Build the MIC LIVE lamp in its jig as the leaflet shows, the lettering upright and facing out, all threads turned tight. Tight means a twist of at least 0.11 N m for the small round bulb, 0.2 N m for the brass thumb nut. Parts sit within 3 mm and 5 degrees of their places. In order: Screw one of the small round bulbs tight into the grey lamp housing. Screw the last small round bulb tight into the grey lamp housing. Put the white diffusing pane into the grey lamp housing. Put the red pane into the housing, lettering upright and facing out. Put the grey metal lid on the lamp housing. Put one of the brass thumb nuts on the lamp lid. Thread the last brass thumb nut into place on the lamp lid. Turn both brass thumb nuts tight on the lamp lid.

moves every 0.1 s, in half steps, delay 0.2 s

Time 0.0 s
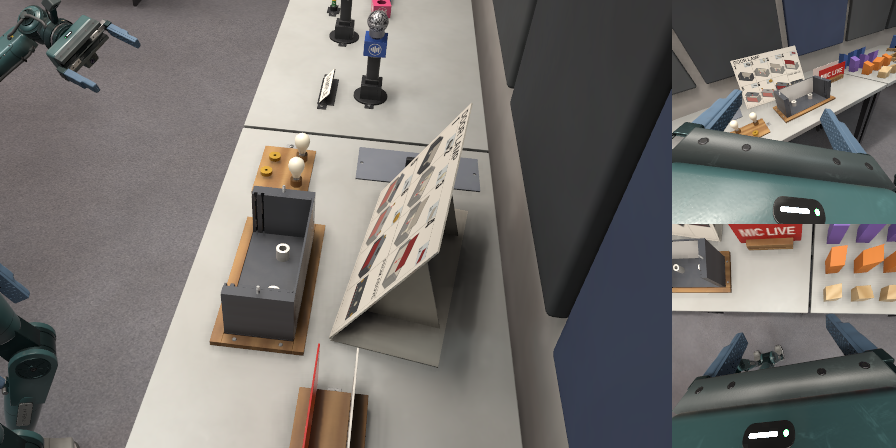C542 R420649360544590505512500401110e338616314 L405663533584508446448539424110e301697534

hold
B503501497
B512505488
B525510477
B537515466
B546518457
B553521449
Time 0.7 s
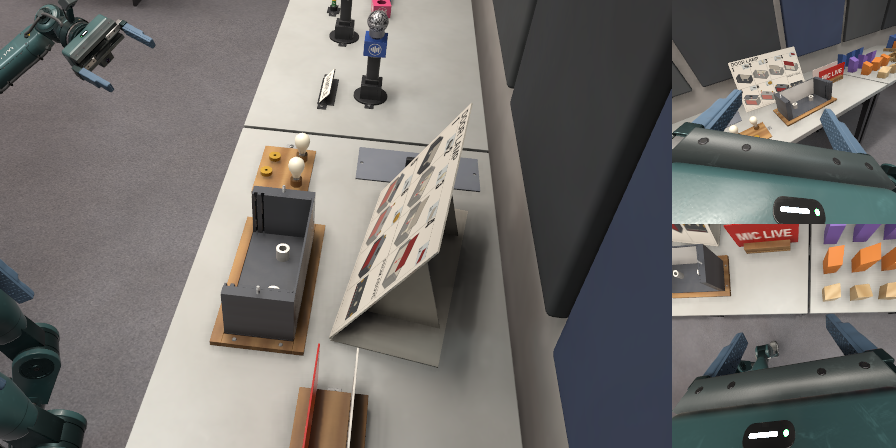C542 R423649361544590501504500400110e338616320 L422663534579507440442539429110e315697541

B557522445
B559522444
B559522445
B554521449
B548518455
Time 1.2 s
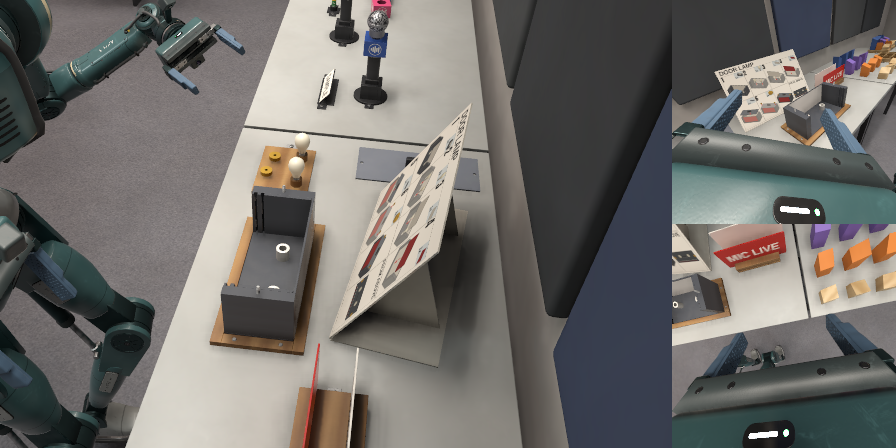C542 R433649361543590492484500401110e340616338 L467663531565508425428539442110e363697560

B539515462
B528511472
B516507484
hold
hold
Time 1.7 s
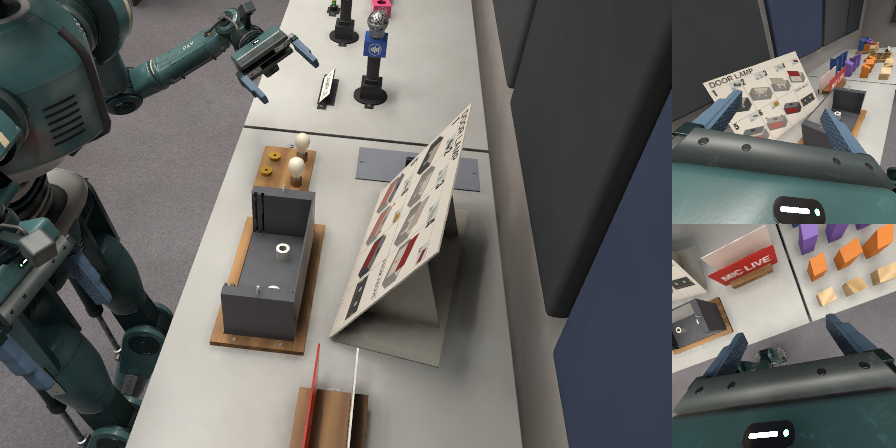C542 R438649360542590488473500404110e344616349 L490663525557508418423539450110e394697566

hold
hold
hold
hold
hold
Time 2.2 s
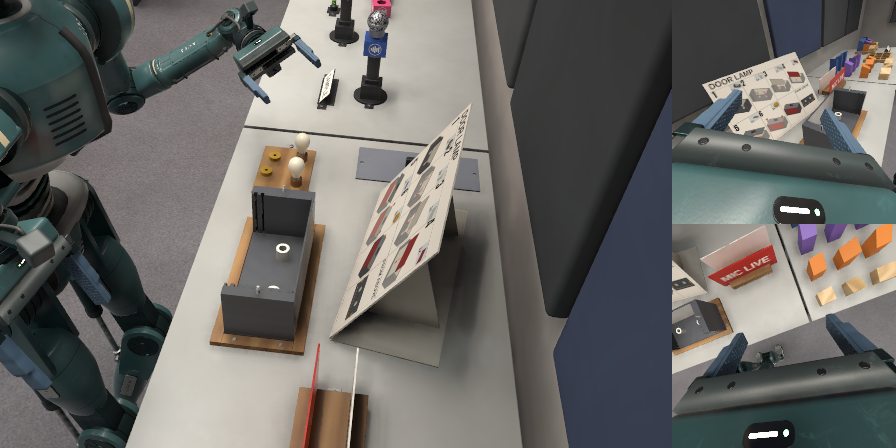C542 R437649360542590488473500404110e344616349 L489663526557508418423539450110e394697566

R500504500 L500502500
R500514500e500514500 L500514500e500514500
R500530500e500532500 L500532500e500532500
R500544500e500542500 L500544500e500542500
R500548500e498542500 L500546500e498544498
R500542500e500542500 L500544500e500542500
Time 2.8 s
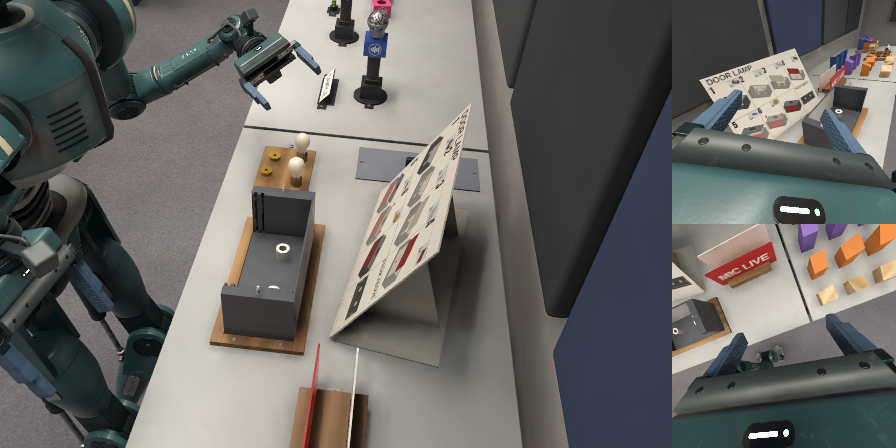C542 R437655360542590488473500404110e343622349 L489669526557508418423539450110e393703566

R500530500e502540498 L500532500e502538504
R500514500 L500514500
hold
hold
hold
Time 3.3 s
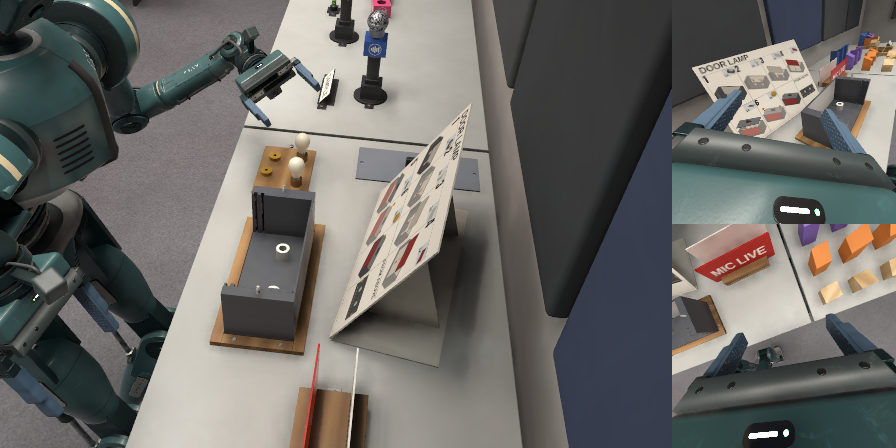C542 R437662360542590488473500404110e344629349 L489676526557507418423539450110e394710566

hold
R531510507497480506460 L510508499507498525460
R564522515495458513460 L516516500514494551460
R593532522494442517460 L518524502519490560460
R606536527494432517460 L514526502518486558460
R610538528496426517460 L508526503518484556461e545436560
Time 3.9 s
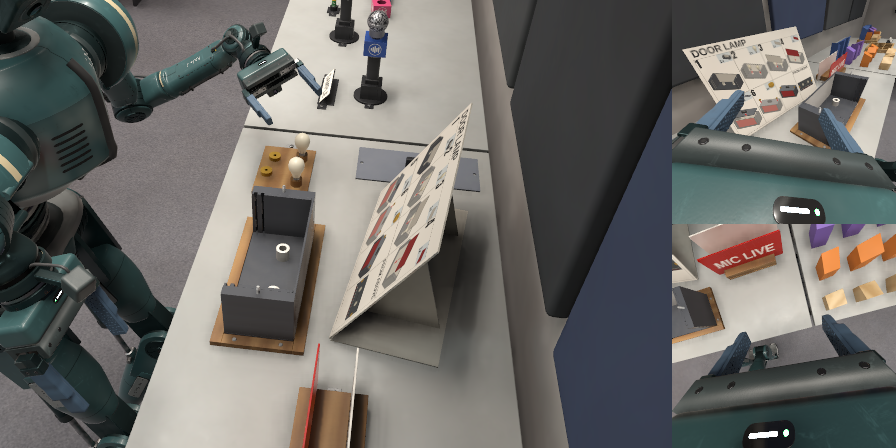C542 R449666363537593496500495400087e361632340 L492679526554531422416519449091e399701578

R612538528498424514460 L504526504518480556500e550434551
R612536530501424510461 L501526506520476556500e551428547
R610536530503424506500 L499524506522474554500e554426538
R612536528504424502500 L497524508522472552500e559432526
R612536528506424499500 L497524508524468550500e563448509
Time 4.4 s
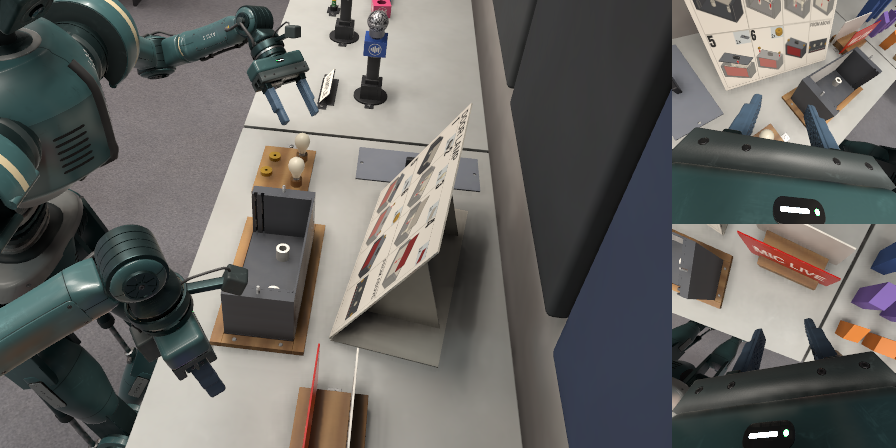C542 R476675370522597514560498420046e404652337 L493685526543566438424490436052e412682592

R612534528508424497500 L497524510527466545500e570468492
R611534526510428495500 L495522511527464543500
R609536524510442495500 L495520509529462541500
R599538521508458495500 L495518507530462539500e571482470
R568542515504478496500 L495518509534462537500e564466477
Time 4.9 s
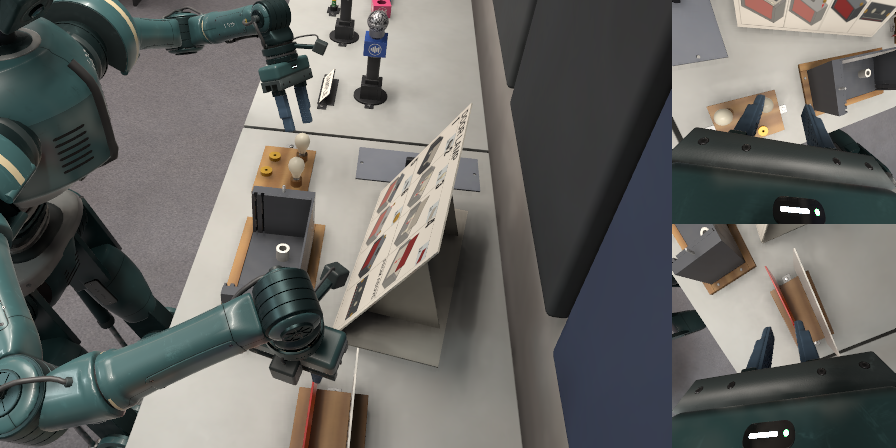C542 R506685377506595532597502477030e436658354 L492691529523592468456481412052e431674589

R537542506 L493520511534462531500e556462478
R516526498 L495526507526472521500e537472486
L498534502515484512500e517482494
L500546502507492505500e501486506
L498552502e491494509
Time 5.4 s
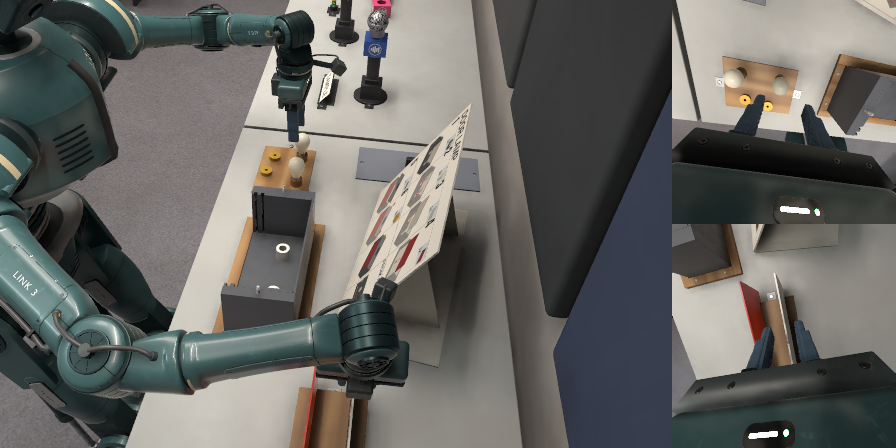C542 R518694380502593536600501491030e444658363 L491697531501600499488499401052e443667585

L500536500e491500507
L500514498
hold
hold
L500528500500500500496
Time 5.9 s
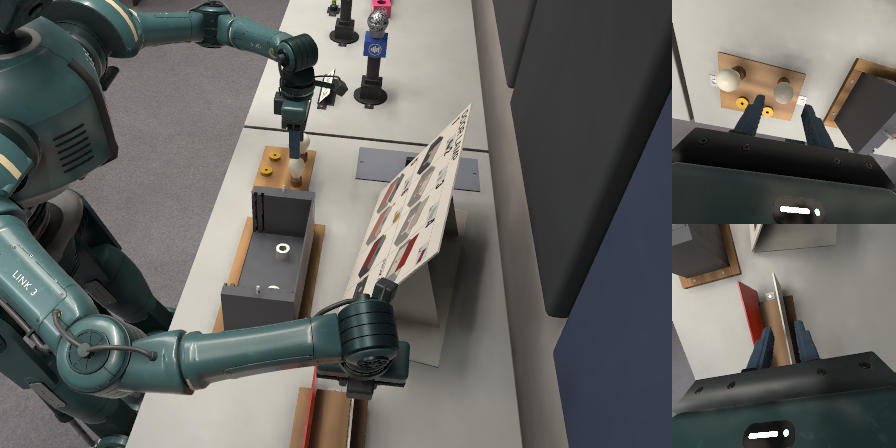C542 R519694380503594535600501490030e444658362 L491706531500600500491500400052e442666586

L500556502500500498500
L500560502
L500550500
L500538500
L500524500
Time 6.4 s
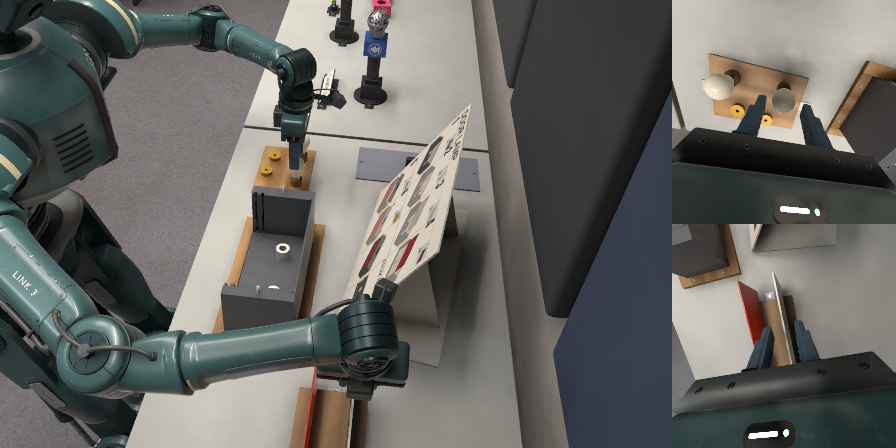C542 R519694380503594535600500490030e444658362 L491716532501600500491500400048e439669586

L500512500
hold
hold
hold
L502498500
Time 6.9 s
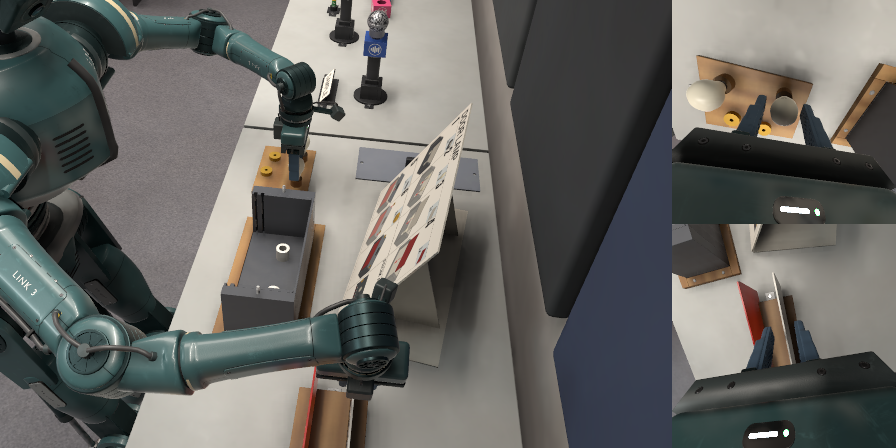C542 R519694380503594535600500490030e444658362 L491721532501600500490500400048e439670586

L502498500500500500482
L502500500
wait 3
L500500500500500500495
hold
hold
L500468500
L500432498500494500500
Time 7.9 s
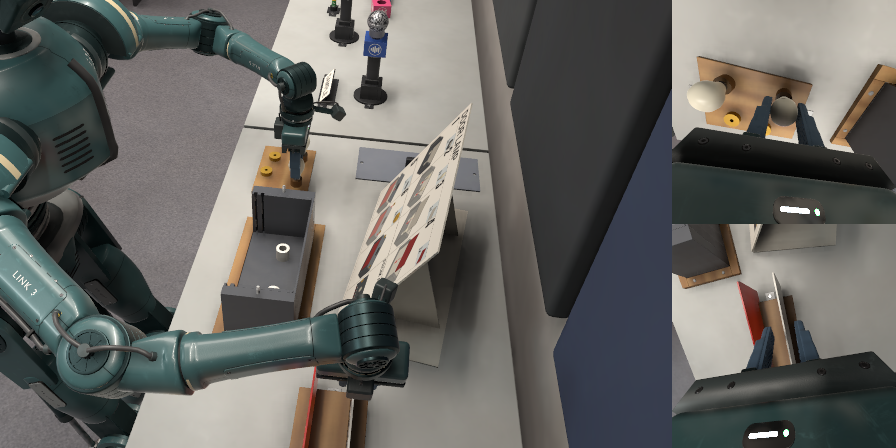C542 R519694380503594535600500490030e444658362 L491721531501600500490500400033e439670586

L502402496499480494500
L503390490498464486500
L505386473495456472500e516466500
L505394453492456465500e524462495
L502422425487456469500e540466478
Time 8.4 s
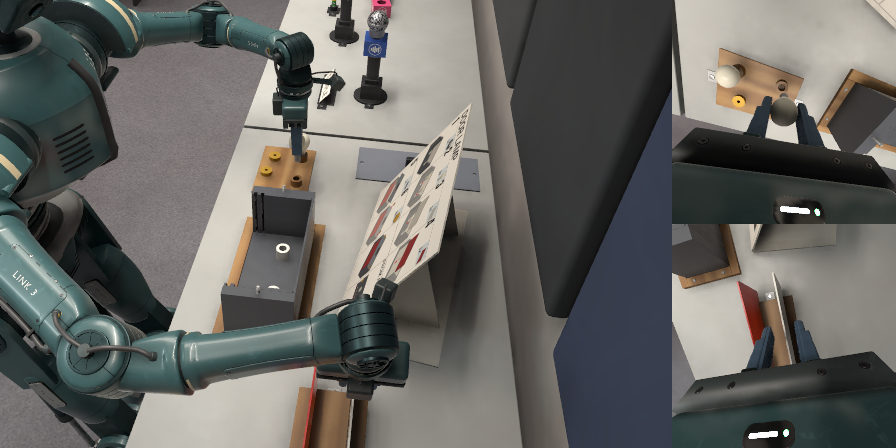C542 R519694380503594535600500490030e444658362 L492696528512599500513498401033e442663586

L497452400482458480500e554472462
L495478384477458492500e564482443
L491494380476458501500e565484433
L489502379477458507500e564492421
L489502379477458509500e559494413
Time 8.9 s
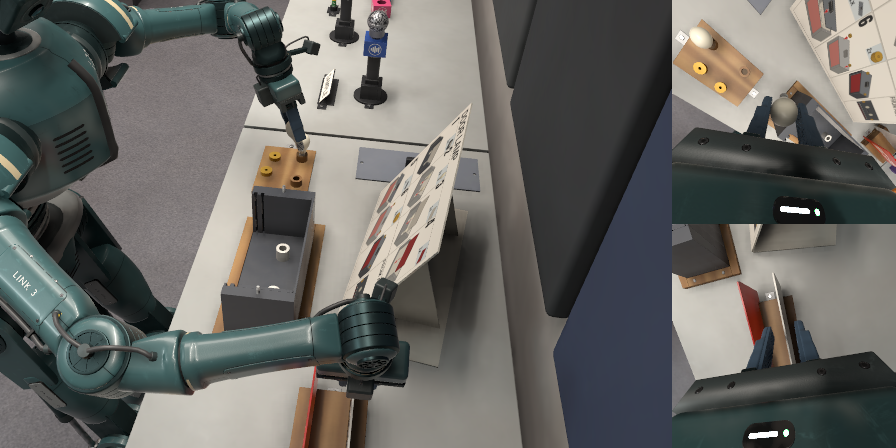C542 R519694380503594535600500490030e444658362 L491683505529595494546480413033e457656575

L489502379479458512500e554488406
L489502380486458516500e549492396
L485502383497458526500e545476380
L481506385506458536500e536456373
L482516391510456533500e523460375
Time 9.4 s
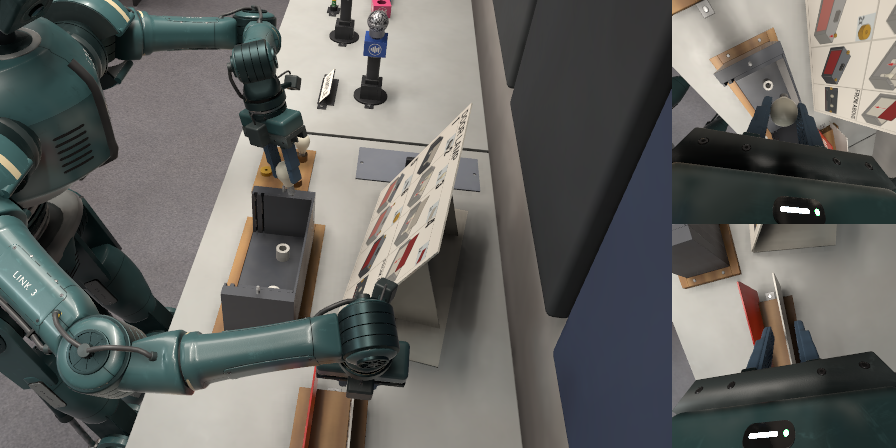C542 R519694380503594535600500490030e444658362 L488684469519598490581479445033e472653546

L485532401511458525500e509488378
L490564429507474513500e499520418
R500500500 L495588458
L500584484
L500564498500500500500
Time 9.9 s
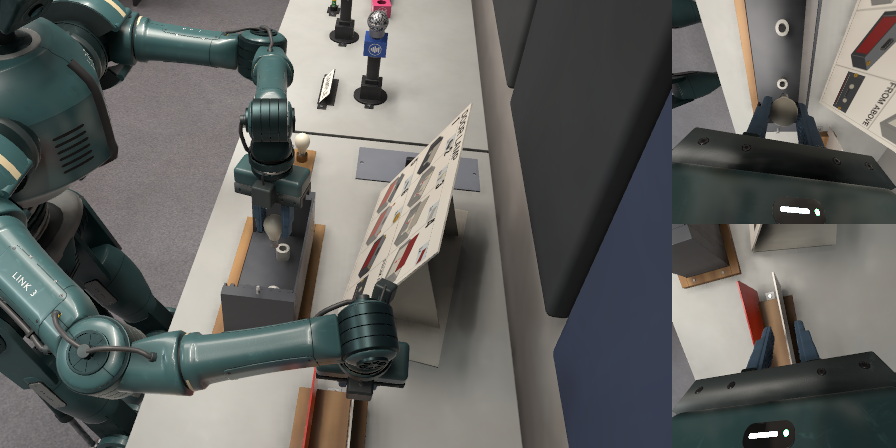C542 R519694380503594535600500490030e444658362 L485694448501600501595500469033e475652521

L500536502
L500512500
hold
hold
hold
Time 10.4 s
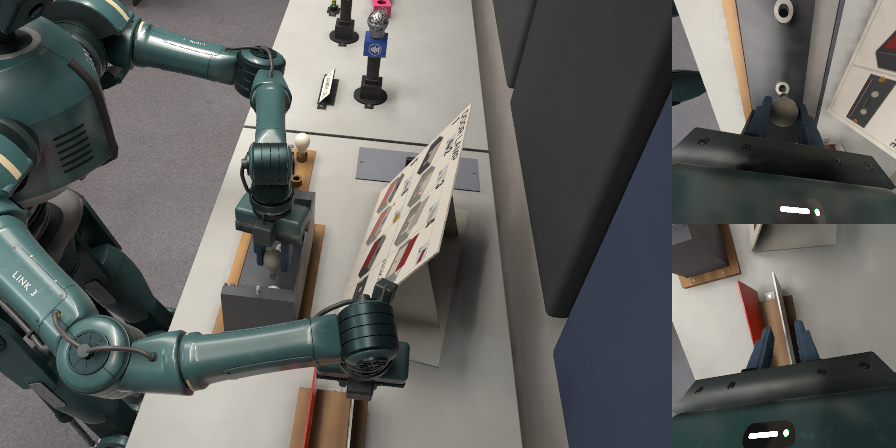C542 R519694380503594535600500490030e444658362 L485706447501600501595500469033e474656520

L498520500498500502500
L496538502
L498538502
L500526500
L500522500
L500520500
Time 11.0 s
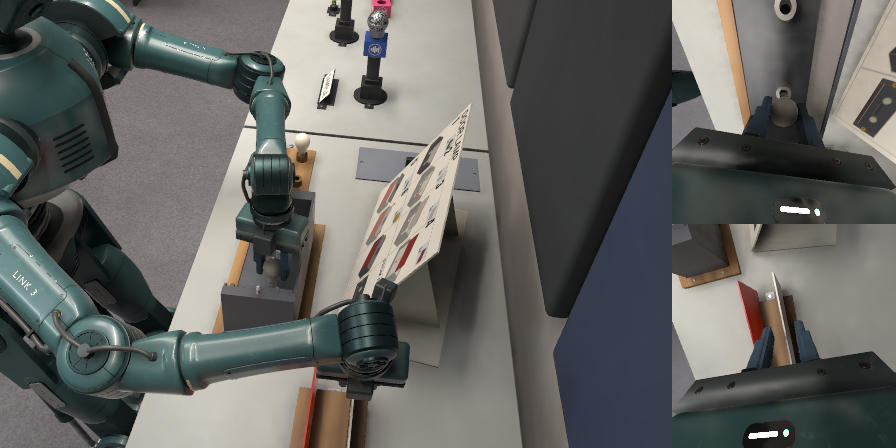C542 R519694380503594535600500490030e444658362 L484714447500600500595500469033e473660521

L500518500
L500516500
hold
hold
L500502500
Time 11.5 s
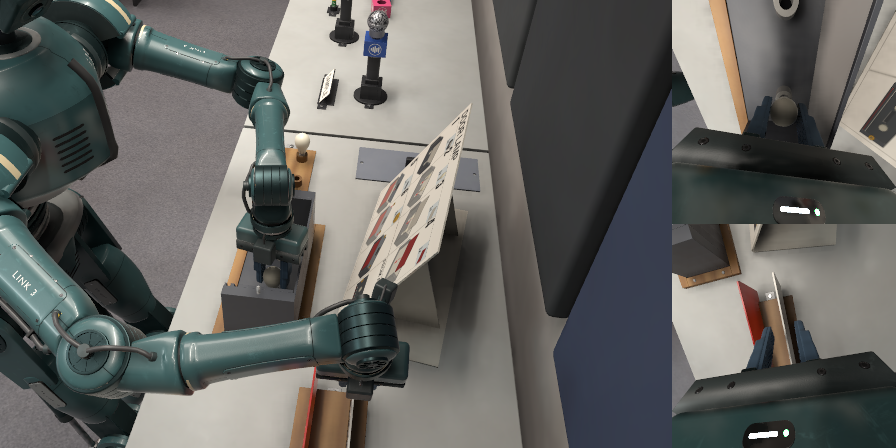C542 R518694380503594535600500490030e444658362 L484717447500600500595500469033e473662521

hold
L500502500500504500500
L500502500500528500500
L500502500500556500500
L500502500500584500500
L500502500500602500500
L500502500500610500500
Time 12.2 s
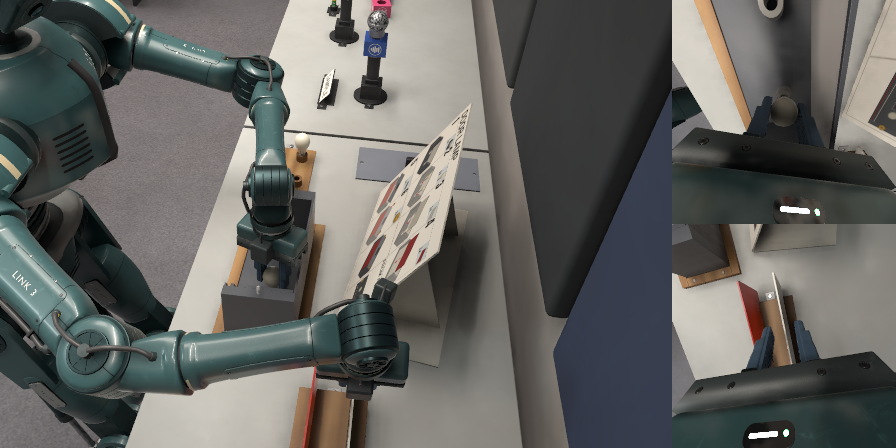C542 R518694380503594535600500490030e444658362 L484717447500600500582500443033e473660521

L500502500500612500500
L500502500500612500500
L500502500500612500500
L500502500500612500500
L500502500500612500500
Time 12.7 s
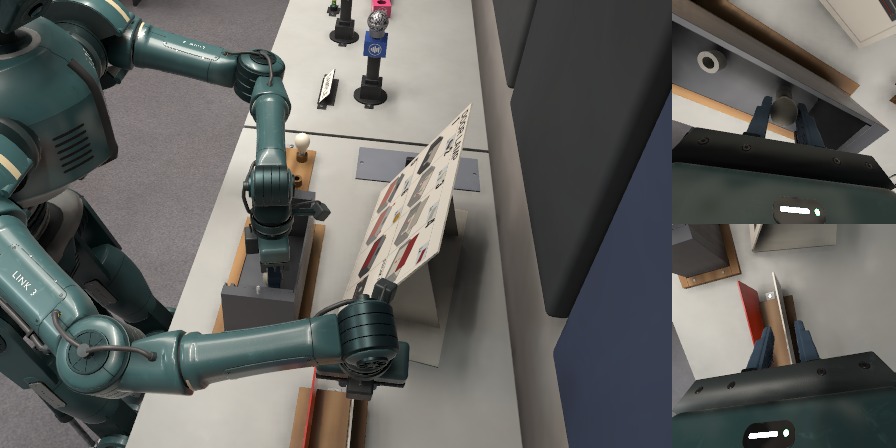C542 R518694380503594535600500490030e444658362 L484717447500600500484500401033e474657521

L500502500500612500500
L500502502500612500500
L500502502500612500500
L500502502500612500500
L500502502500612500500
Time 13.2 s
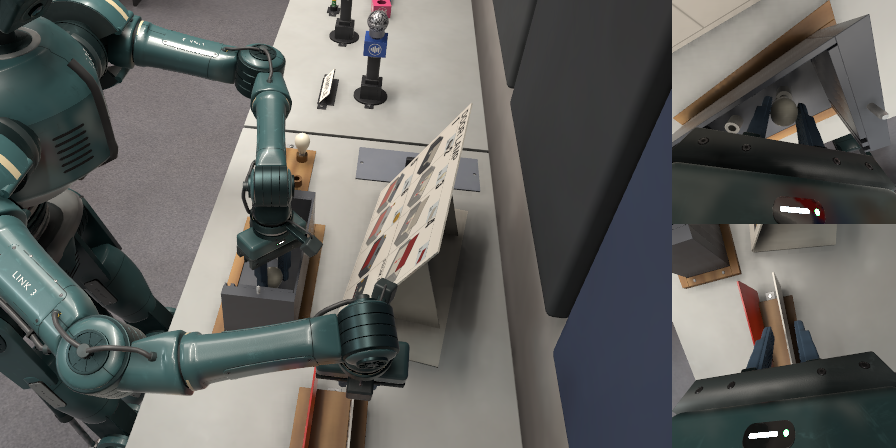C542 R518694380503594535600500490030e444658362 L484717447500600500411500455033e474655521

L500502502500612500500
L500502502500612500500
L500502502500612500500
L500502502500612500500
L500502502500612500500
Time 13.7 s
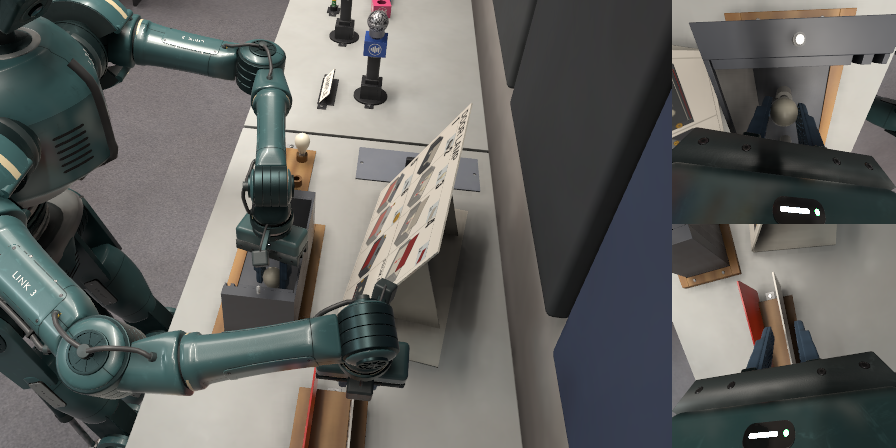C542 R518694380503594535600500490030e444658362 L484717447500600500416500554033e474653521

L500502502500610500500
L500502502500612500500
L502502502500612500500
L502502500500612500500
L502502500500614500500
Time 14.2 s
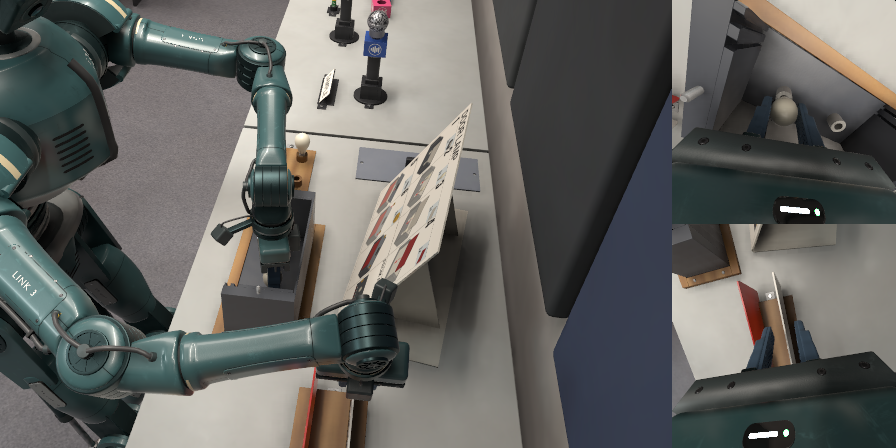C542 R518694380503594535600500490030e444658362 L484718447500600500514500599033e475651521

L502502500500610500500
L500502500500592500500
L500502500500570500500
L500502500500538500500
L500502500500514500500
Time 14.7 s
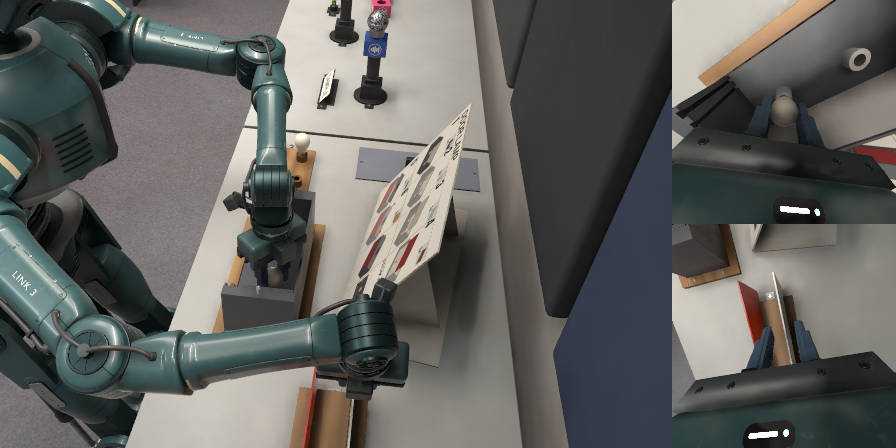C542 R518694380503594535600500490030e444658362 L484718447500600500586500551033e475650520

hold
hold
L500502500500500500510
hold
hold
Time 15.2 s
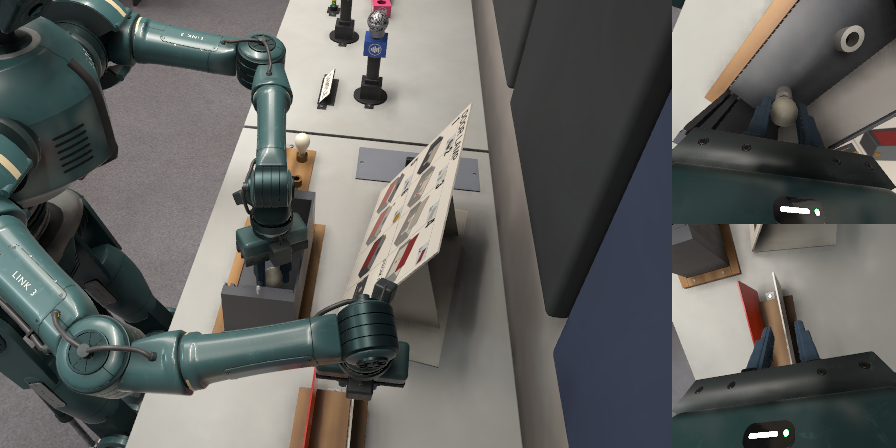C542 R518694380503594535600500490030e444658362 L484718447500600500589500545033e475650520

hold
L500500500500494500500
L500500500500472500500
L500500500500446500500
L500500500500422500500
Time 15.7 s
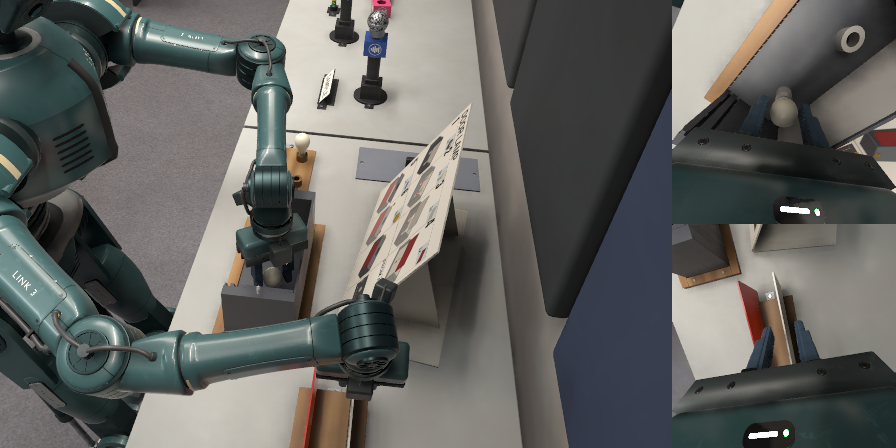C542 R519694380503594535600500490030e444658362 L484718447500600500585500552043e475651520

L500500500500404500500
L500500500500396500500
L500500500500394500500
L500500500500394500500
L500500500500396500500
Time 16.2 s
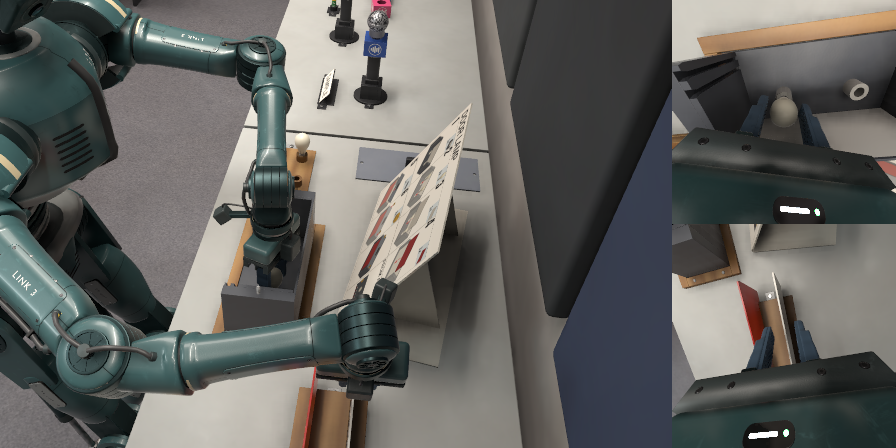C542 R519694380503594535600500490030e444658362 L484718447500600500515500599043e474652521

L500500500500394500500
L500500500500394500500
L500500500500394500500
L500500500500394500500
L500500500500394500500
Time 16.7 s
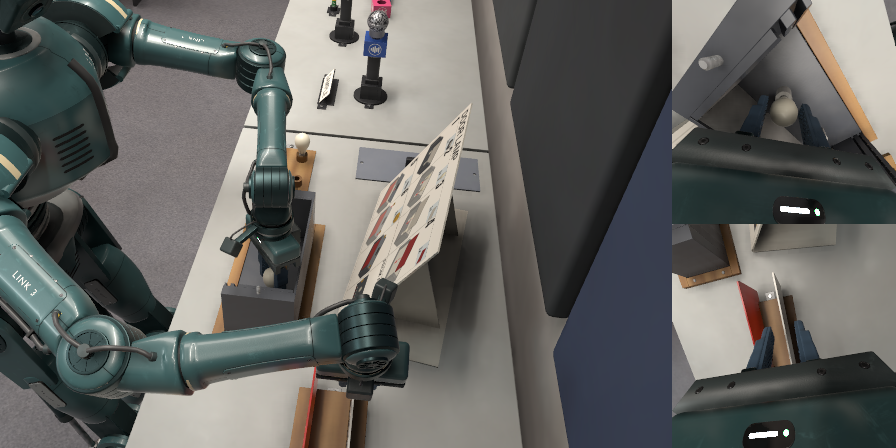C542 R519694380503594535600500490030e444658362 L484718447500600500426500567043e474653521

L500500500500394500500
L500500500500394500500
L500500500500394500500
L500500500500396500500
L500500500502394500500
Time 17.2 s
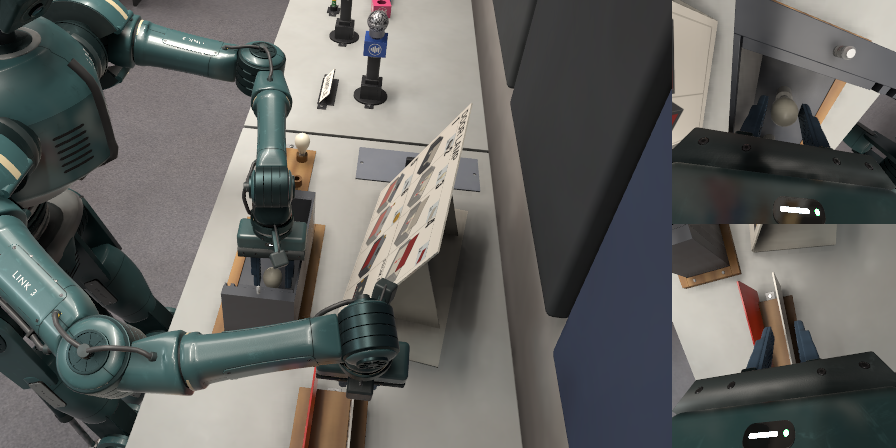C542 R519694380503594535600500490030e444658362 L484718447500600500403500475043e474655521

L500500500502394500500
L500500498500394500500
L500500500500394500500
L500500502500396500500
L500500500500412500500
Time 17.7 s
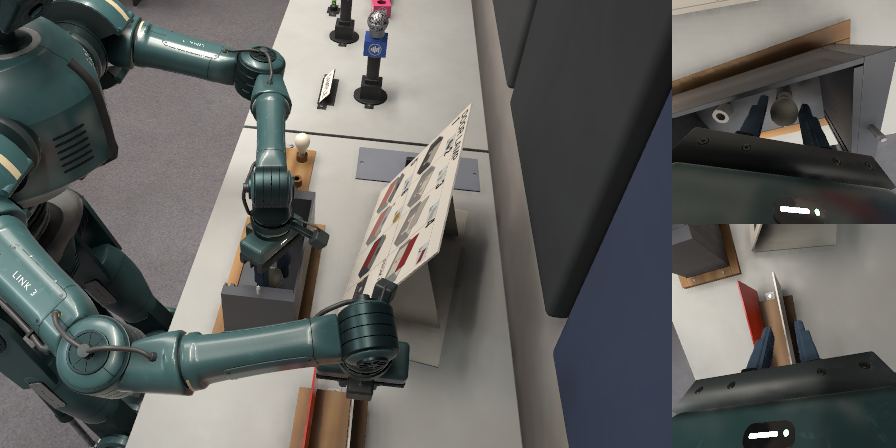C542 R519694380503594535600500490030e444658362 L484718447500600500468500405043e474657521

L500500500500434500500
L500500500500462500500
hold
hold
L500500500500502500487
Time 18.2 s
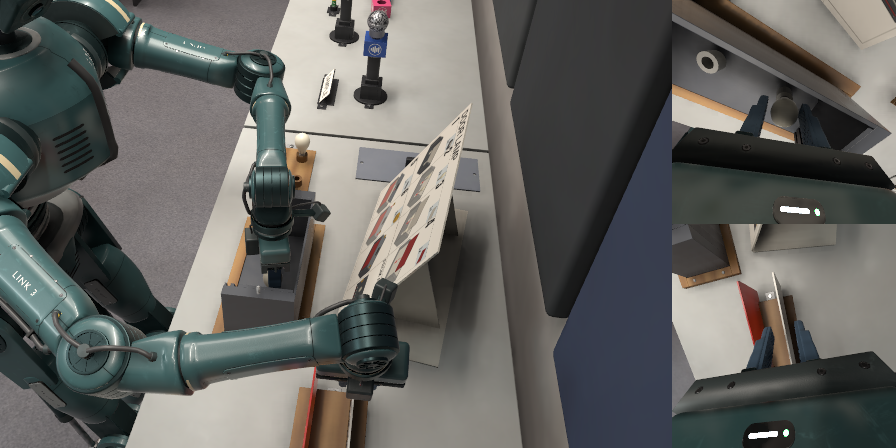C542 R519694380503594535600500490030e444658362 L484718447500600500518500402043e473659521

hold
hold
hold
L500500500500504500500
L500500500500526500495
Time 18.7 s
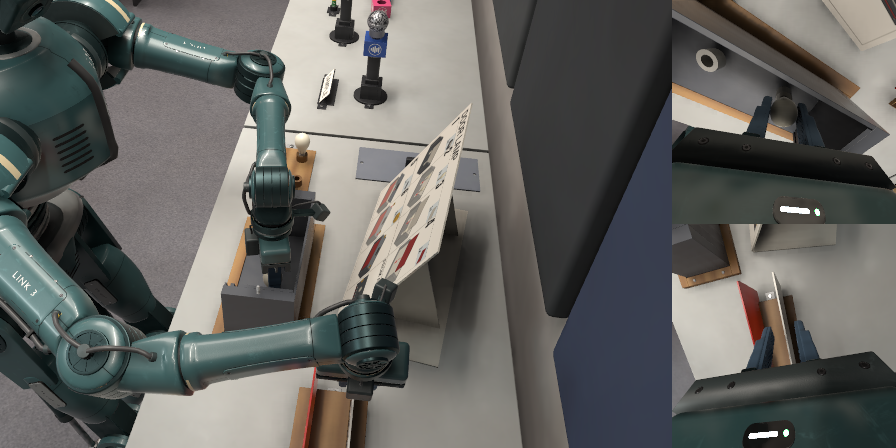C542 R519694380503594535600500490030e444658362 L484718447500600500518500402034e473659521

L500500500500554500500
L500500500500580500500
L500502500500598500500
L500502500500606500500
L500502500500608500500
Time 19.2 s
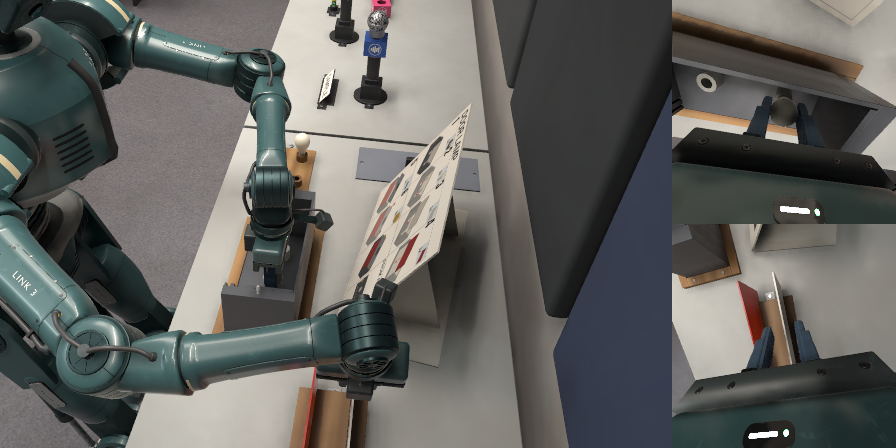C542 R519694380503594535600500490030e444658362 L484718447500600500472500404033e474657521

L500502502500608500500
L500502502500608500500
L500502502500608500500
L500500502500608500500
L500500502500608500500
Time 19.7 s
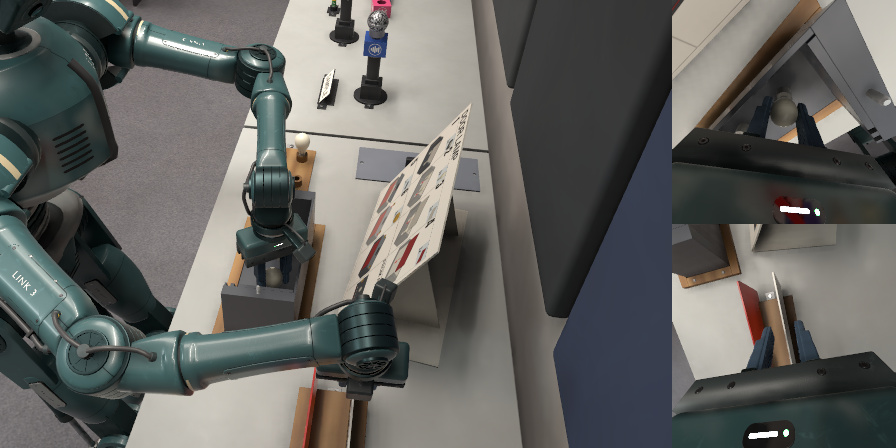C542 R518694380503594535600500490030e444658362 L484718447500600500404500473033e474655521

L500500502500608500500
L500500502500608500500
L500500502500608500500
L500500502500608500500
L502502502500608500500
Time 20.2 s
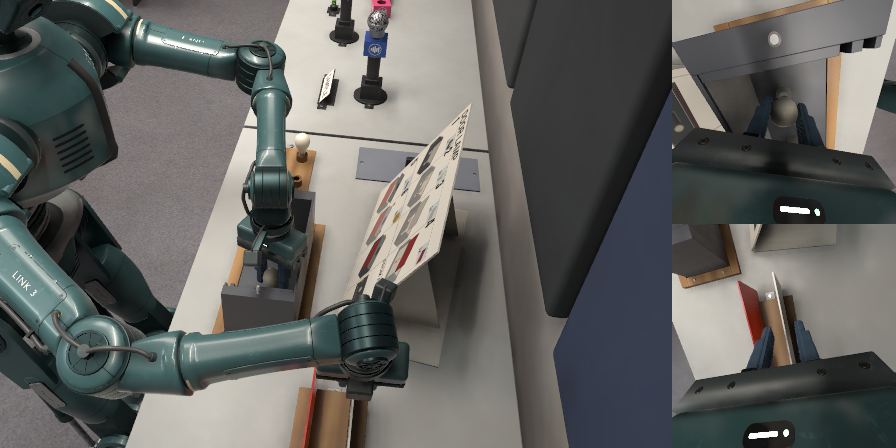C542 R519694380503594535600500490030e444658362 L484718447500600500432500574033e474653521

L502502502500608500500
L502502500500608500500
L502500500500608500500
L502500500500608500500
L502500500500608500500
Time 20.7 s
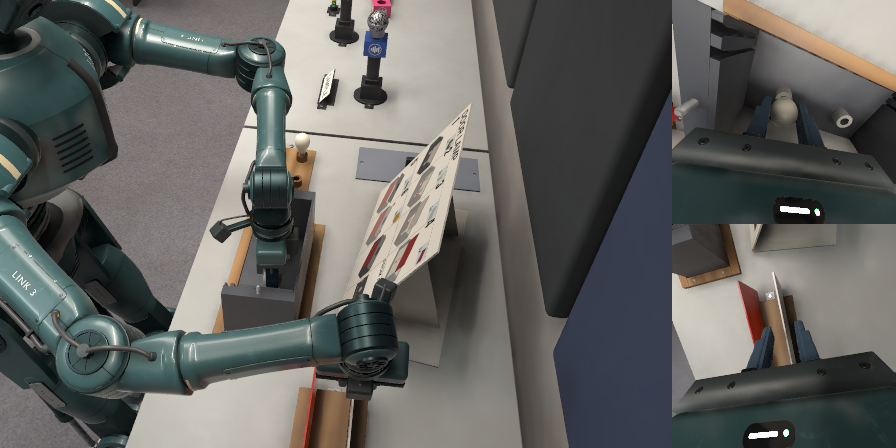C542 R518694380503594535600500490030e444658362 L484718447500600500516500599033e474652520

L502500500500604500500
L502500500500588500500
L500500500500568500500
L500500500500538500500
hold
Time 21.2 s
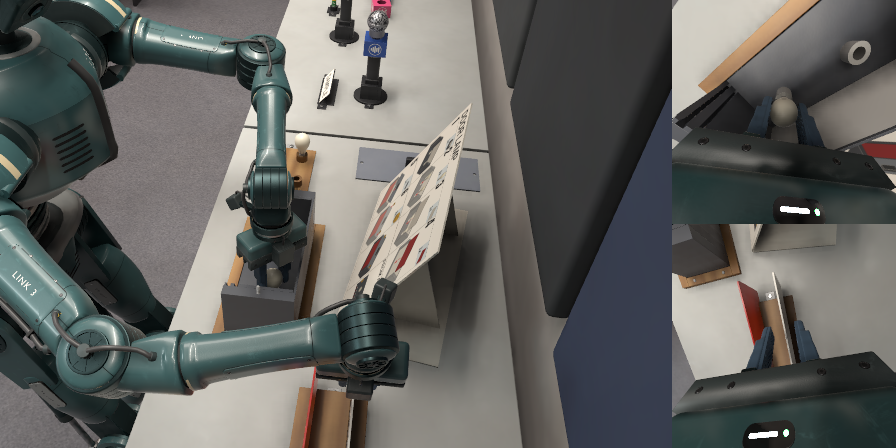C542 R518694380503594535600500490030e444658362 L484718447500600500588500548033e475651520

L500500500500502500500
hold
hold
L500500500500500500510
hold
hold
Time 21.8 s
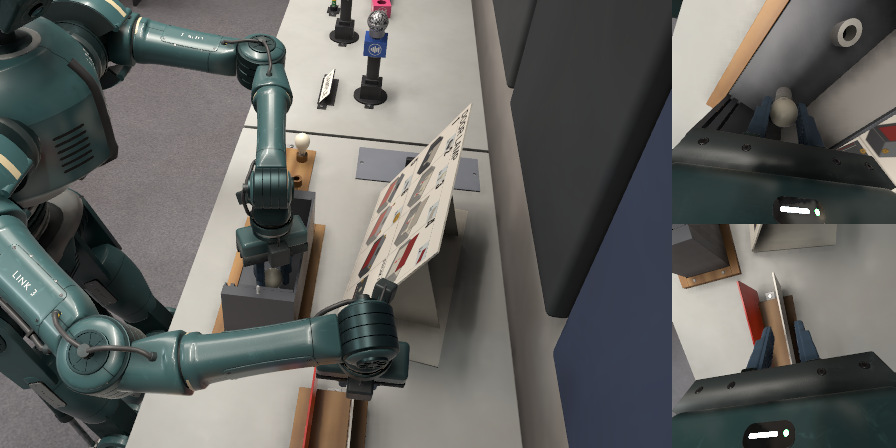C542 R519694380503594535600500490030e444658362 L484718447500600500593500538033e475650520

hold
L500500500500496500500
L500500500500472500500
L500500500500446500500
L500500500500420500500
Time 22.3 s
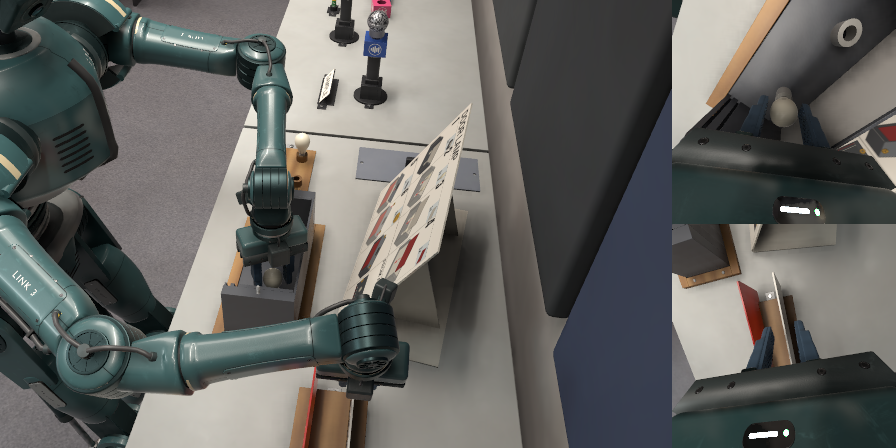C542 R519694380503594535600500490030e444658362 L484718447500600500589500546043e475651520

L500500500500402500500
L500500500500394500500
L500500500500392500500
L500500500500390500500
L500500500500392500500
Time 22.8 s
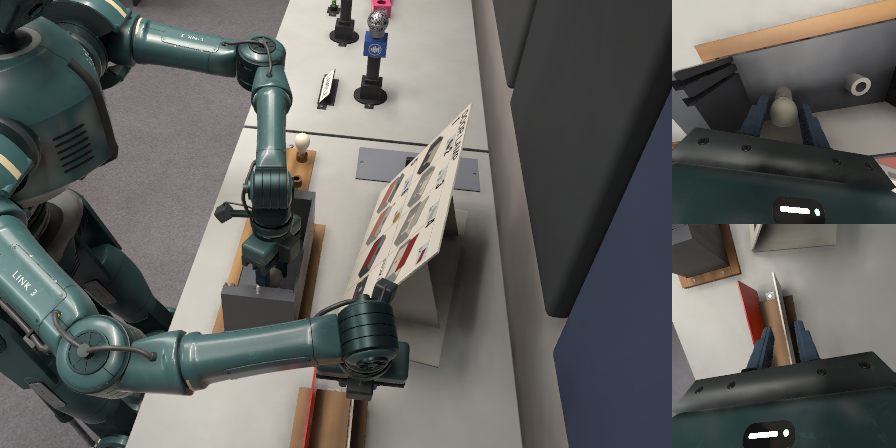C542 R519694380503594535600500490030e444658362 L484718447500600501532500595043e474652520

L500500500500394500500
L500500500500392500500
L500500500500392500500
L500500500500394500500
L500502500500394500500
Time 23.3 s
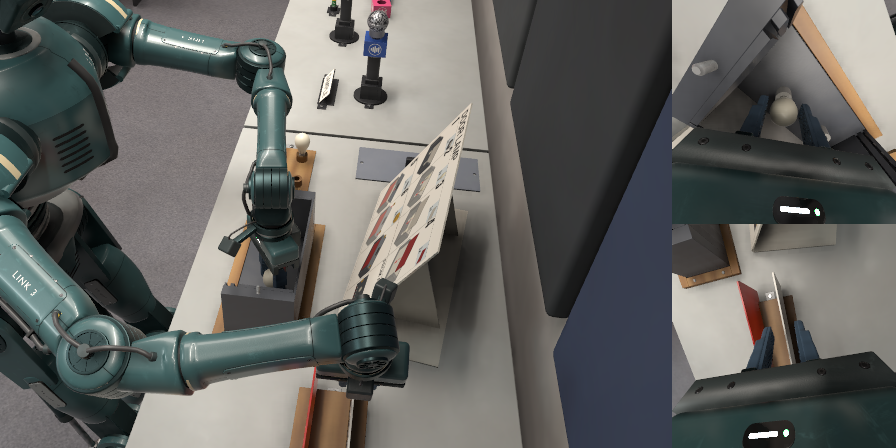C542 R519694380503594535600500490030e444658362 L484718447500600500436499577043e474653521

L500502500500392498500
L500500500500392498500
L500498500500392500500
L500500500500392500500
L500500500500392500500
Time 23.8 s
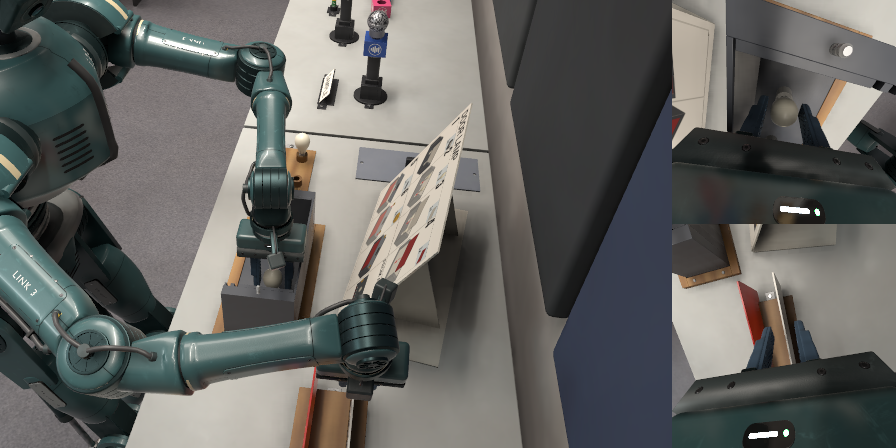C542 R519694380503594535600500490030e444658362 L484718447500600500401500488043e474655521

L500500500500394500500
L500500500500392500500
L500500498500392500500
L500500500500396500500
L500500500500412500500
